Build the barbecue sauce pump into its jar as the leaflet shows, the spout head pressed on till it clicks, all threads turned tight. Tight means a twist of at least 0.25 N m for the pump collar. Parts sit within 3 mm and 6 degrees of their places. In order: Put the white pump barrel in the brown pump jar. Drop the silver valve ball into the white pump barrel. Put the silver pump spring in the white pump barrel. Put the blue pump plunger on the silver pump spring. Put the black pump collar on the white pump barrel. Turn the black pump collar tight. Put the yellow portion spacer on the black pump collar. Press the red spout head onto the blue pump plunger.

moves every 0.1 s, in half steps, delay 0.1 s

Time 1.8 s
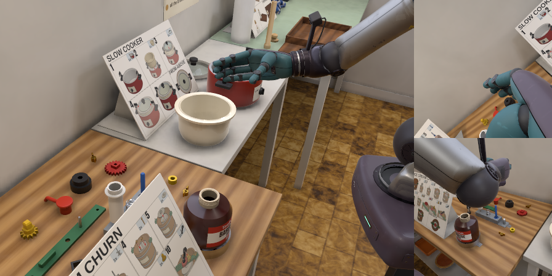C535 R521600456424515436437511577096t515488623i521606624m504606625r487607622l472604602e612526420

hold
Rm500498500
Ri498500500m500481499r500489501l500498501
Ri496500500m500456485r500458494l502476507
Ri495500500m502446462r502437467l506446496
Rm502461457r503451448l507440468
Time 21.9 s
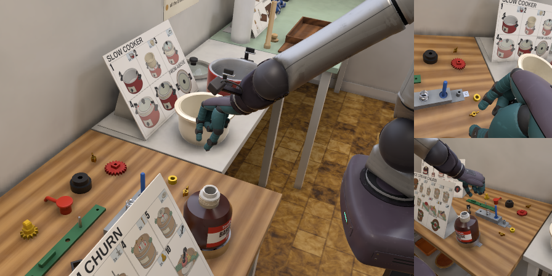C535 R505635440474596487456500590013t515527624i515567626m507544574r490541566l478539560e599527407

B515507463
B507504481
hold
hold
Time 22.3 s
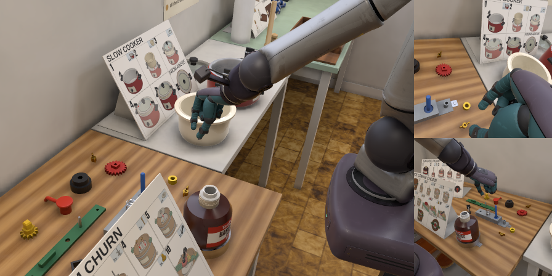C535 R502635449473596489464500593013t515527624i515567626m507544574r490541566l478539560e591527408

hold
hold
hold
hold
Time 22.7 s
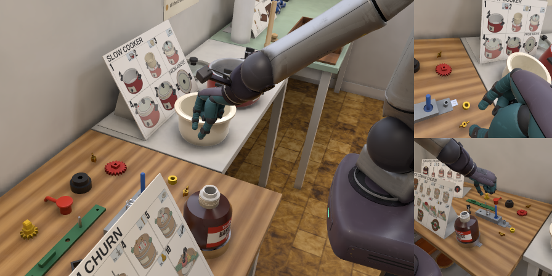C535 R503635449473596489464500593013t515527624i515567626m507544574r490541566l478539560e591527408

hold
R488510496502486497500t500495500i500505500
R475522494508470493500
R463530490509458492500
R460532487510454490500
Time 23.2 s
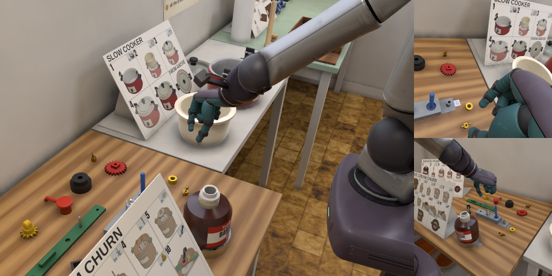C535 R501637448476596489455499590020t515523624i515571626m507544574r490541566l478539560e589528407

R460532487510452490500
R460532487512452491500
R461534488512452491500
R460534487512452491500
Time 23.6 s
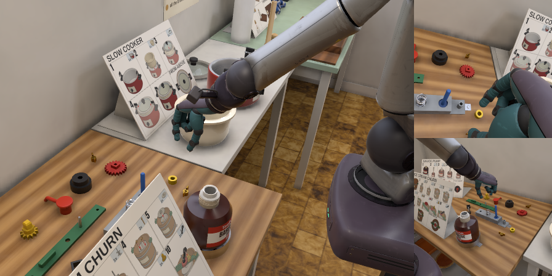C535 R494643446485598490433497574021t515522624i515571626m507544574r490541566l478539560e580529408

R460534487510452493500
R460534487510452493500
R462534487512452494500
R461532486512452494500
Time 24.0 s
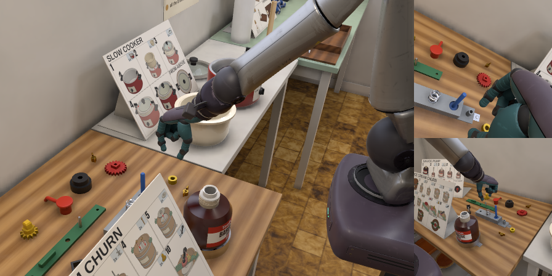C535 R487649444492599493415497553021t515522624i515571626m507544574r490541566l478539560e572532415

R464534485514452495500
R462534487512454497500
R464536485512452497500
R464536485514452498500
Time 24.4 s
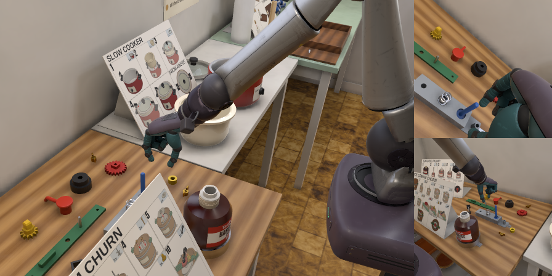C535 R481655442497600499404497529021t515522624i515571626m507544574r490541566l478539560e565535423

R464536485513452500500
R464534485514452501500
R465536486514454501500e466536562
R465536486514454501500e469542574
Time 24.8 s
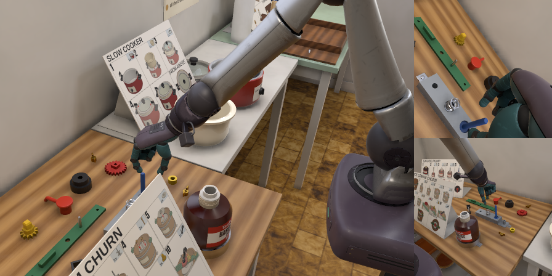C535 R474661440497600507400497501021t515522624i515571626m507544574r490541566l478539560e559540430

R467540488514454501500
R467542488514452501500e479564612
R465546486514452501500e482580628
R466550489513454502500
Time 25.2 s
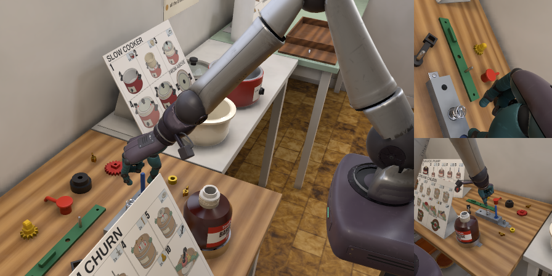C535 R469668437495599514403499475021t515522624i515571626m507544574r490541566l478539560e554547443

R472552494510466503500
R484560498506478502500e468560539
R492564501e470558533
R496566502
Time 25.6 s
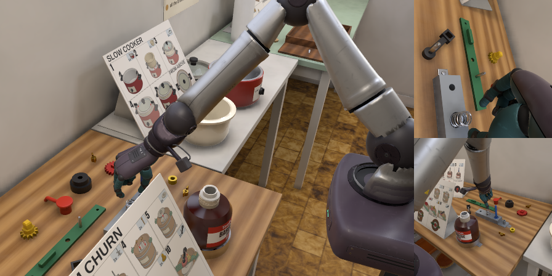C535 R464677437492598519410500457021t515522624i515571626m507544574r490541566l478539560e550560458

R496554505
hold
hold
R503502500
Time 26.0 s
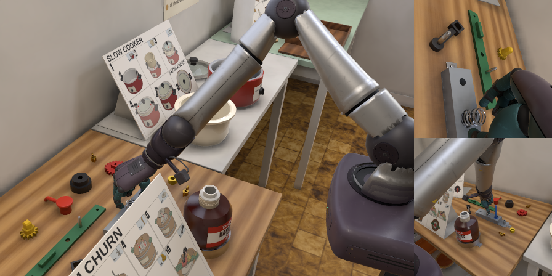C535 R463685437491598518410500456021t515522624i515571626m507544574r490541566l478539560e547569466

hold
hold
Rt500505500i500494500
hold
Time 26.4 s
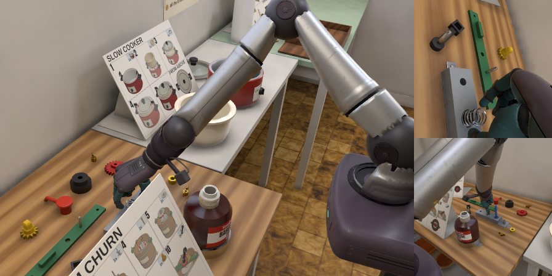C535 R463686437491598519410500456020t515522624i515571626m507544574r490541566l478539560e548570467

Ri500494499
Rt500504500i500493499
Ri500495500
Rt501500500i500499500
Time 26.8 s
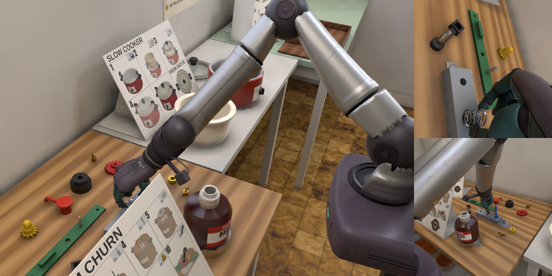C535 R463686437491598518410500456012t515527624i515564625m507544574r490541566l478539560e548570467

Rt501505499i501496499m500500499r500500499l500500499
Rt501509497i501492497m500500497r500500497l501500497
Rt501511497i502490497
Rm500500497r500500497l501501497e496496492
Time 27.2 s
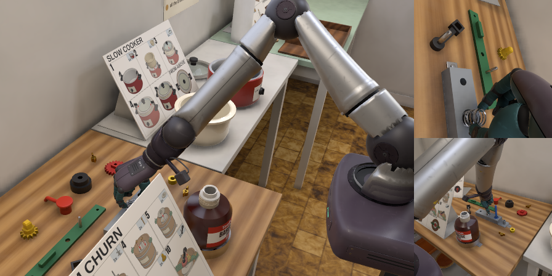C535 R463686437491598519410500456010t515528624i515563625m507544572r490540564l479539557e548570467

Rt501511498i502489497m500500497r500500497e492490484
R501496498m500500497r500500497l500500498e490482473
R501476498m500500497r500500497l500500498e491456446
R503450500500498500500e491422398
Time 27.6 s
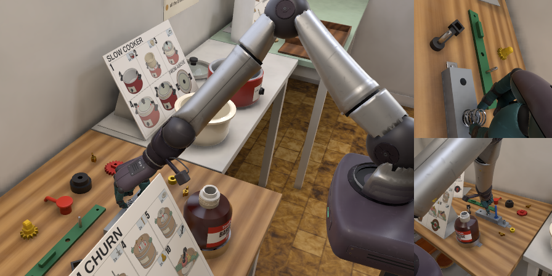C535 R463685437491598518410500456010t515529624i516563625m507544569r490540561l479540555e547569465

R503422500500496500500t501511497m500500497r500501497l500501498e493398355
R504402498500490500500e506398345
R515384496500480500500m500500497r500501497l500501498e529404364
R533372492500468500500e554414398
